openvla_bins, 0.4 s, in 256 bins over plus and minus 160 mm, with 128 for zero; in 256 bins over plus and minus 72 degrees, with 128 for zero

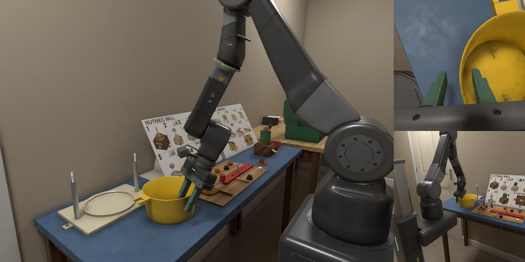R -37 216 715, -42 90 4, -57 -30 76, 37. Base. Camera 434, 0 -98 -21

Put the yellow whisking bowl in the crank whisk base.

128 128 128 128 128 128 0 128 128 128
